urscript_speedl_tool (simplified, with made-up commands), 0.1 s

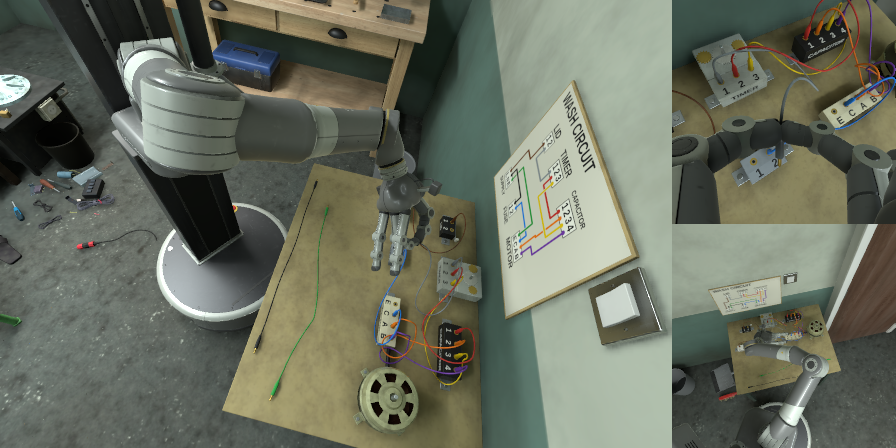R 261 618 357, 44 70 -56, -73 -9 -68, 0, tips 0 -14 158, 30 119 162, 0 6 160, -30 116 164. Base. Camera 760, 9 84 54, 99 -11 0

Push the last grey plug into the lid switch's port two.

speedl(in_tool([0.017, -0.182, 0.004, -0.38, 0.35, 0.43]), a=5)
rq_move(255)
set_thumb([0.000, 0.000, 0.000])
set_index([0.000, 0.012, -0.011])
set_middle([0.000, 0.000, 0.000])
set_ring([0.000, 0.000, 0.000])
set_base([0.000, 0.000, 0.00])
